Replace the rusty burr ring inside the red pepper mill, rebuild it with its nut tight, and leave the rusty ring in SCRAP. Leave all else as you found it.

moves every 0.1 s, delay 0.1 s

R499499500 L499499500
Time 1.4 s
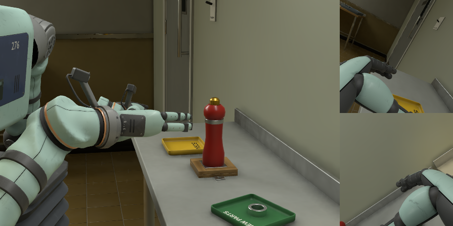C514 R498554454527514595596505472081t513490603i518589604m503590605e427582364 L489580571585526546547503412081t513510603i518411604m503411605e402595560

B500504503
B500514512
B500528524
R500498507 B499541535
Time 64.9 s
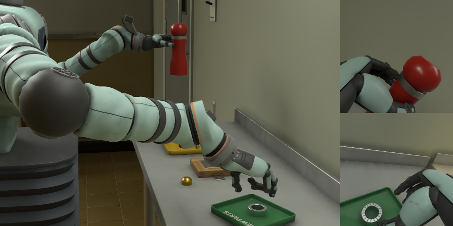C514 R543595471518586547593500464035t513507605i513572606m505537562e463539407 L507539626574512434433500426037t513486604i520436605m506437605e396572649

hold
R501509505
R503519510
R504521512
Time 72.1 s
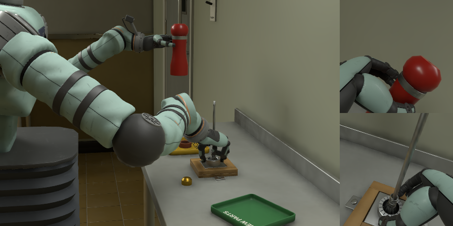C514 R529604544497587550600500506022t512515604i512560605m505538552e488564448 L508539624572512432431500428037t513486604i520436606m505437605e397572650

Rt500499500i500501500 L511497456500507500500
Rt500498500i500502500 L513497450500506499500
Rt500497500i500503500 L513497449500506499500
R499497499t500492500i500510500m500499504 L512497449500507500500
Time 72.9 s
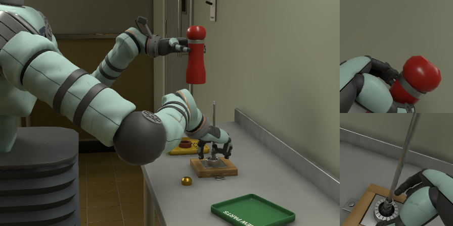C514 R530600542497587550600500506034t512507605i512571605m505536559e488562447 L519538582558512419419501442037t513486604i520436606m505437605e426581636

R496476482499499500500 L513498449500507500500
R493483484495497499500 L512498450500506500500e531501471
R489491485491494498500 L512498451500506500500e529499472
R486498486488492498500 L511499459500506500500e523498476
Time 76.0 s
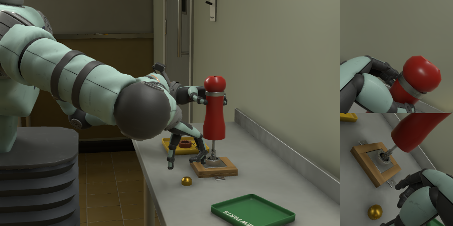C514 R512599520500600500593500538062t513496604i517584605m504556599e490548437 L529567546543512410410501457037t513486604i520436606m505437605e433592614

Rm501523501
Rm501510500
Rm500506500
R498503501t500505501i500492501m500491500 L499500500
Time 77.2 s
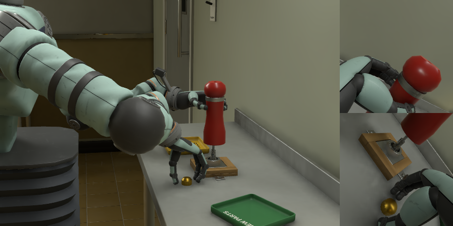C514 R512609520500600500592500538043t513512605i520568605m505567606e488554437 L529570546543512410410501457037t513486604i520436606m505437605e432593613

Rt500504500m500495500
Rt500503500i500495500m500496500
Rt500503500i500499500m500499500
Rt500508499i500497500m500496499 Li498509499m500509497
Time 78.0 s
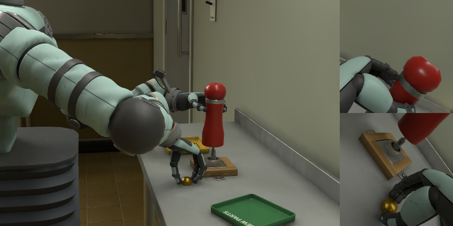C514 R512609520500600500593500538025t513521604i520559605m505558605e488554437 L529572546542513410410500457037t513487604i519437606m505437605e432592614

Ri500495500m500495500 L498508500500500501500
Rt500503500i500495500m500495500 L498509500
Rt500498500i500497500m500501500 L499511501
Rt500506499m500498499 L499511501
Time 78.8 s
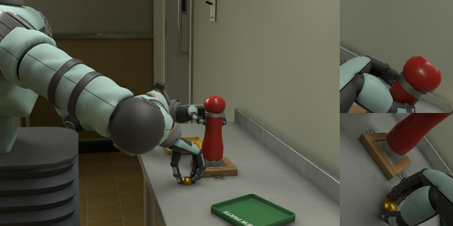C514 R512609520500600500593500538018t513523604i520554605m505554605e488554437 L529580546542513410410499457037t513487604i519437606m505437605e429594613

Rm500493498
R499494500t501512497 L499499500
R499486500 L499500500499500499500
R499480500 L499500500
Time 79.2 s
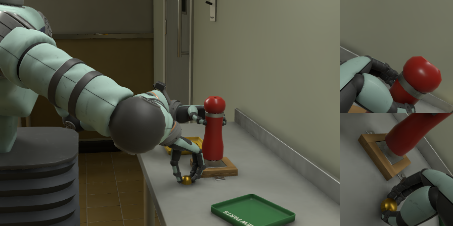C514 R512607520500600500593500538018t513523604i520554605m506553605e488554437 L529580546542513410410499457037t513487604i519437606m505437605e429594613

R499479501i499493498 L499500500499500499500
R499477500500496500500t501513496e505483497 L499500500
R499472500500489500500t501514496e504476492 L499501500
R499469500500484500500m499493497 L499501500
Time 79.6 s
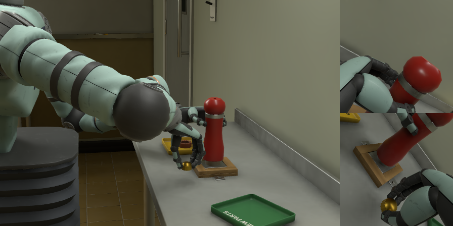C514 R512598520500600500591500542017t513523604i520554605m506553605e490548436 L529581546542511410410500457037t513487604i519437606m505437605e428594613

R498468500500482500500 L499501500
R498468500500482500500t501515496i499492498m499492497 L499502500t500483496i500508498
R499468500500482500500t502516496 L499503500
R499468500500482500500 L499503500
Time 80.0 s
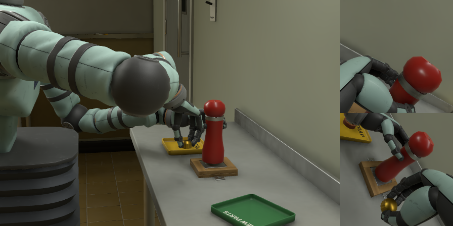C514 R511584520500600500576500565017t513523604i520553605m505553605e490537431 L529582546542511410410500457037t512487604i519437606m505437605e428595612

R499468500500482500500 L499502500
R500469501500482500500 L498501500
R500470502500482500500 L498501501
R501473503500482500500 L499500501t502482497i500507499
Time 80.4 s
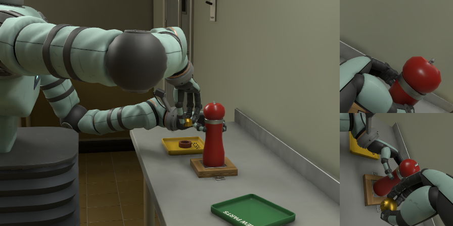C514 R512571521501600500555500584017t514524604i521554605m505553605e489527428 L529584546542511410410500457037t511487604i519437605m505437605e427595612

R503476505500482500500
R505479507500482500500
R505481509500482500500
R506484511500482500500
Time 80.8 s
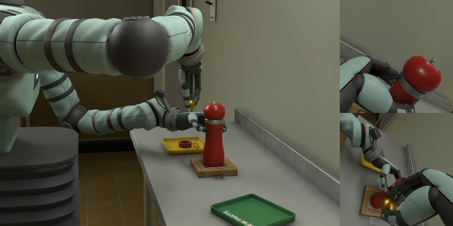C514 R513561523500600500530500595017t514524604i521554605m505553605e490522429 L529584546542511410410500457037t512487604i520437605m505437605e427595612

R508488512500482500500
R509491514500482500500t500516495i498491497
R511493516500482500500
R512495518500482499500
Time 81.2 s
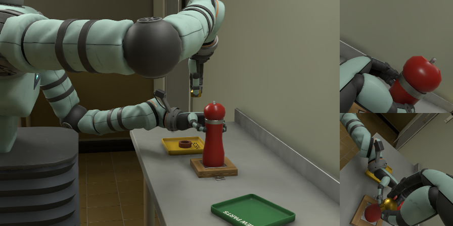C514 R518556529500600500502500600017t513524604i520554605m505553605e494523436 L529584546542511410410500457037t512487604i520437605m505437605e427595612

R513498519500482499500
R513499520500482499500
R513499520500482499500
R513499519500482499500
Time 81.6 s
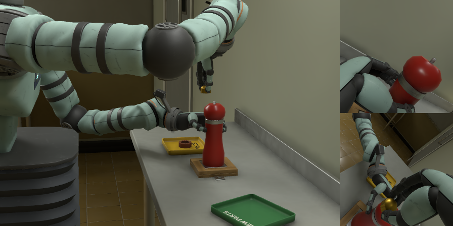C514 R524556537500600500474499597017t513524604i520554605m505553605e500525450 L529584546542511410410500457037t512487604i520437605m505437605e427595612

R512500519500482500500
R509502515500487499500
R504505507500494499500
R500504502
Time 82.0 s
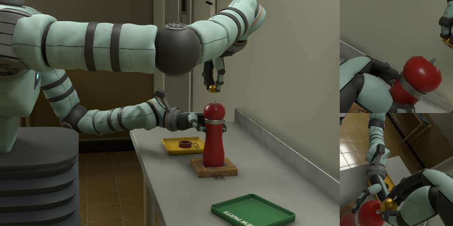C514 R529557545500600500453499588017t513524604i520554605m505553605e503526465 L529584546542511410410500457037t513487604i520437605m505437605e427595612

R499501499
Lt502482497i499508499
hold
hold
R499504500
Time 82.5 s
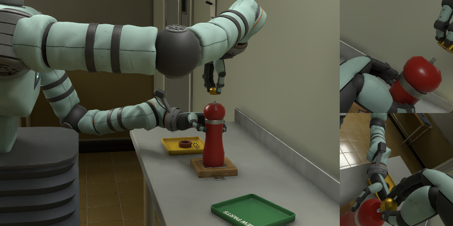C514 R529558545500600501452500588017t513524604i520554605m505553605e503527466 L529584546542511410410500457037t513487604i520437606m505437605e427595612

R499509500
R499508500
R499505500
R498504500
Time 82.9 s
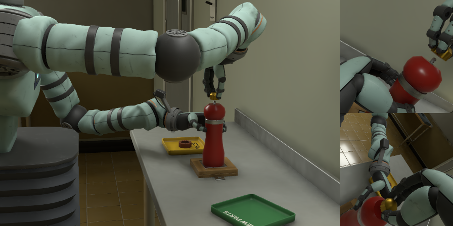C514 R529562545500600501453500588017t513524604i520554605m505553605e503529466 L529584546542511410410500457037t513487604i520437606m505437605e427595612

R498503500
R499501500
hold
hold
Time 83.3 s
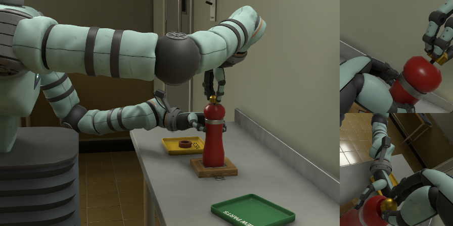C514 R529564545500600501453500588017t513524604i520554605m505553605e503530466 L529584546542511410410500457037t513487604i520437606m505437605e427595612

R499500500500508500500 Lt502487498i499506499m500506498
R499502500500518500500 Lt500495500i500502500m500502500
R499501499499533500500 Lt500501500i500499500m500499500
R499499499499547500500 Lt500501500i500499500m500499500
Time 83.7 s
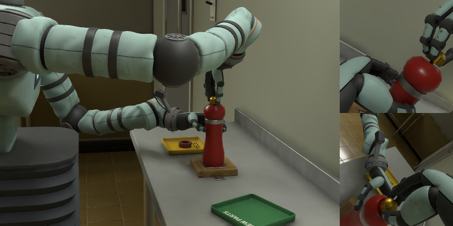C514 R529564545500600500471500596017t513524604i520553605m505553605e503531463 L529584546542511410410500457039t513487605i520436606m505437605e427595612

R499500499500553500500 Lt500502500i500498500m500498500
R499500499501554499500 Lt500502500i500498500m500498500
R499500499501553499500 Lt500505500i500494500m500494500
R499500500501554500500 Lt500505500i500493500m500493500
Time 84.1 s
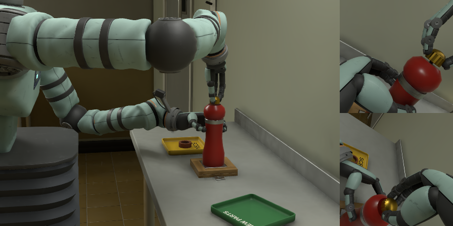C514 R529565545500600499548500588017t512524604i520553605m505553605e501523453 L529584546542511410410500457044t513490605i520433606m505434605e427595612

R499499500500554500500 L499499500501500500500
R499499499500554500500
R499500500499555500500
R499500500499555500500
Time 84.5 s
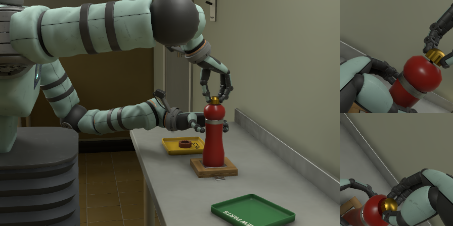C514 R529565545499600501597501524017t512524604i520553605m505553605e502513461 L529585546542512410410500457054t513494605i520427606m505428605e427595612

R499499499499554499500
R499499499499554499500
R498500499498554500500e483470558
R498501499498550501500e469460564
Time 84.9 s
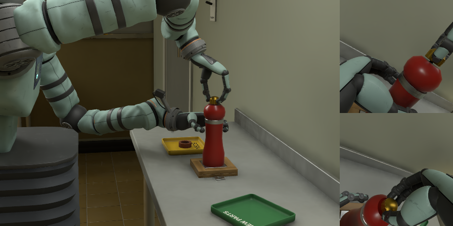C514 R529565545500600501584501445017t512524604i520553605m505553605e500501483 L529585546542512410410500457054t513494605i520427606m505428605e427595612

R499499499499532500500e474472546
R500497500500511499500t503516495m500494498
hold
hold
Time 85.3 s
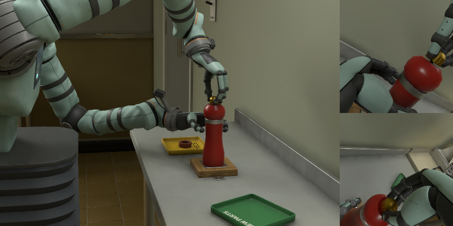C514 R529565545500600500557500418016t512524604i520553605m505553605e491490501 L529585547542512410410500457054t513494605i520427606m505428605e427595612

hold
hold
R499499499500498500500t501508498i499496499m500497499
R499499499500494500500t500499500i500499500m500499500
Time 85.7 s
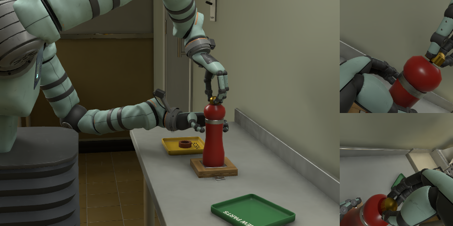C514 R529565545500600500558500418017t512524604i520553605m505553605e491490501 L529585546542512410410500457054t513494605i520427606m505428605e427595612

R499498499500482500500i500501500m500501500
R499498499500469500500t500499500i500501500m500502500
R499499498500458500500t500499500i500502500m500503500
R499499499501451500500t500497500i500502500m500503500
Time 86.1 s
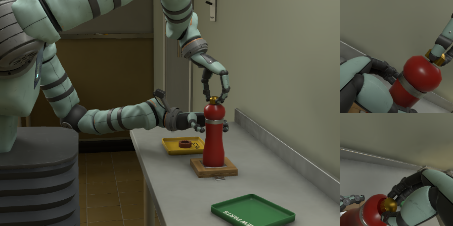C514 R529565545500600499582500443021t512522604i520556606m505554605e493489494 L529585547542512410410500457054t513494605i520427606m505428605e427595612

R499498499501448500500t500496500i500504500m500504500
R499498499501448500500t500498500i500503500
R499499499501448500500m500503500
R500499499500448500500
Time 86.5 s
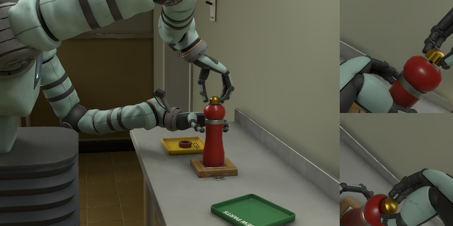C514 R529565545500600500598500519027t512519604i520559606m505558606e499496472 L529585546542512410410500457054t513494605i520427606m505428605e427595612

R500499499500447500500
R500499499501447500500
R500499499501448500500
R500498500501448501500
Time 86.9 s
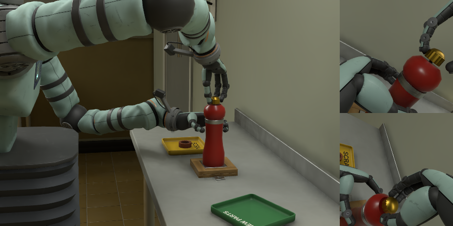C514 R529565544501600499554501584028t512519604i520559606m505560606e500506455 L529585546542512410410500457054t513494605i520427606m505428605e427595612

R500498501500448501500
R500499501501447501500
R499499501501447500500
R498499501501447500500
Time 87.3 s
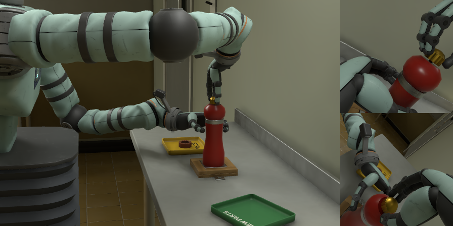C514 R530565544500600500478500597028t512519604i520559606m505560606e502519457 L529585546542512410410500457054t513494605i520427606m505428605e427595612

R498498501500447500500e504514553
R498498501500451499500e501515557
R498499501499469499500
hold
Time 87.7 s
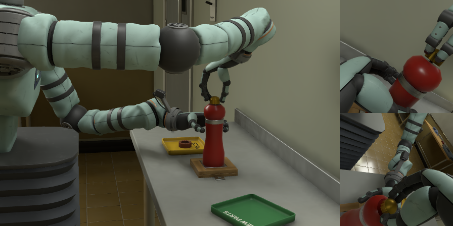C514 R529564545499600502418499557028t512519604i520559606m505560606e504527477 L529585546542512410410500457054t513494605i520427606m505428605e427595612

hold
hold
hold
R499499499
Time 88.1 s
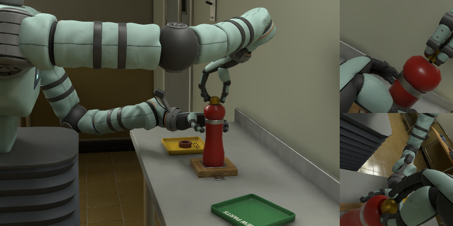C514 R529564545500600500415500553028t512519604i520559606m505560606e503527480 L529585546542512410410500457054t513494605i520427606m505428605e427595612

hold
hold
hold
Rt500506500i500494500m501495500e499504502
R499498499500501500500
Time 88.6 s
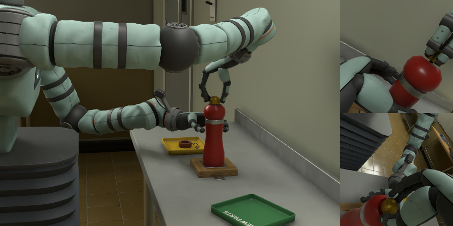C514 R529564545500600500416500554028t512519604i520559606m505560606e503527480 L529585546542512410410500457054t513494605i520427606m505428605e427595612

Ri500494500m500494500e499506502
R499499499500501500500i499493500m500499500
R498499499500504500500t501505499i499496499m500496499
R499499499500508500500t501511497i499495498m500494497
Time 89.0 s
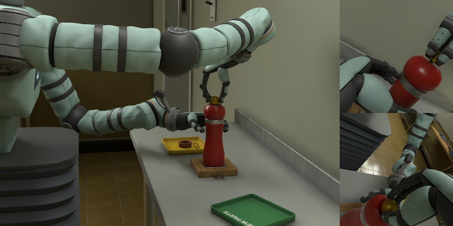C514 R529564545500600500416500555019t512523605i521554606m505556606e503529480 L529585546542512410410500457054t513494605i520427606m505428605e427595612

R499499499500521500500t502515495i499494497m499493496
R499499499500535500500t502511497i499495498m499494498
R499498499500545500500t502511497
R499498499501550500500t502512496i498493498m500493498
